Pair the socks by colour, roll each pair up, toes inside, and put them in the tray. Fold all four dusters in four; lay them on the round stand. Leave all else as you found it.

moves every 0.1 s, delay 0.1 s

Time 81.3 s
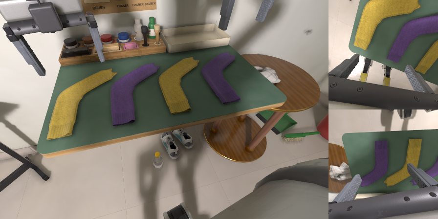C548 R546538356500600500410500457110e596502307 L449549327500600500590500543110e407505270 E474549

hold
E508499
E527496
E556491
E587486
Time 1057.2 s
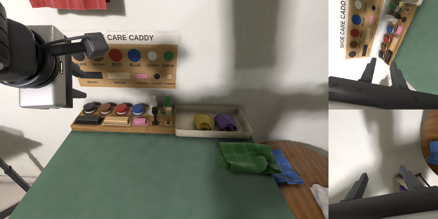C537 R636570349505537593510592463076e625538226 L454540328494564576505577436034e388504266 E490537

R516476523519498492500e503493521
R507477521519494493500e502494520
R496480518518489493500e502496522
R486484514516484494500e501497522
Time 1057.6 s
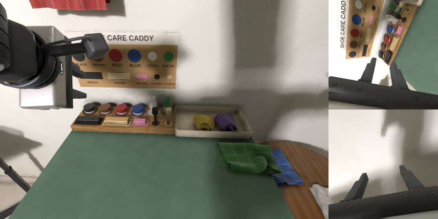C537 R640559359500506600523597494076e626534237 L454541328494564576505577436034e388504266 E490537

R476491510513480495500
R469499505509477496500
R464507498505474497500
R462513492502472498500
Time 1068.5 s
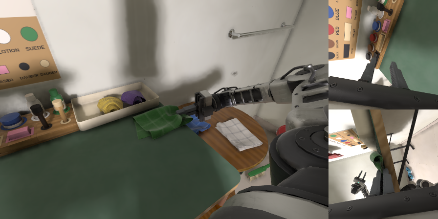C535 R511587369406514470514599504003e581539329 L406541285452564559541577450034e388505196 E455535

R500495500501500498500
R500492500502500496500
R499490500503500495500
R499487499504500495500
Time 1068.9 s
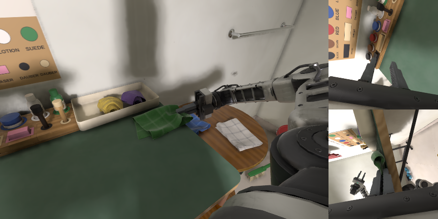C535 R511585369406518470517598506003e583538328 L406541285452564559541577450034e388505196 E455535

R500487499504500494500
R500487500504500494500
R499488500504500494500
R499488499504501494500
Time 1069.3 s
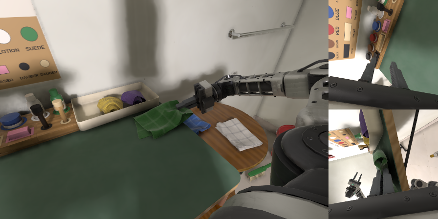C535 R510580369408528472525596512003e587535324 L406541285452564559541577450034e388505196 E455535

R499487499503501494500
R499487499503501494500
R498487500503502494500
R498486499504502494500
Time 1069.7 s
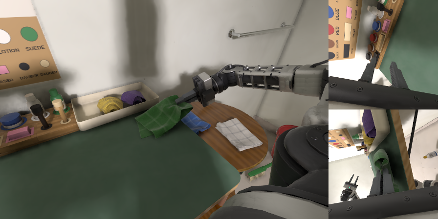C535 R510574369411537475534593516003e590533321 L406541285452564559541577450034e388505196 E455535

R499487499504502494500
R499487499503502494500
R498487499503502494500
R498487499504501494500
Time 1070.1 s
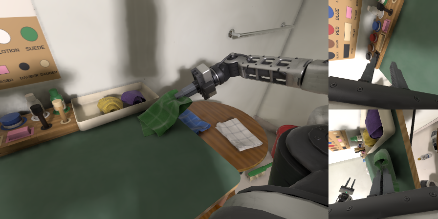C535 R509568369414548480544587520003e593532318 L406541285452564559541577450034e388505196 E455535

R498487499504501494500
R498487498503501494500e503503499
R498488498503501494500
R499490499502501496500
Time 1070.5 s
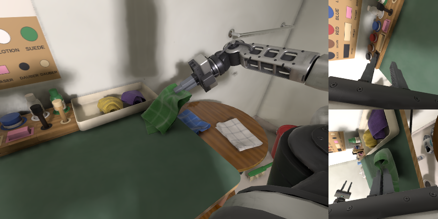C535 R508562368419556485552582524003e594532317 L406541285452564559541577450034e388505196 E455535

R500494499501501497500
R500497500501501498500
hold
hold
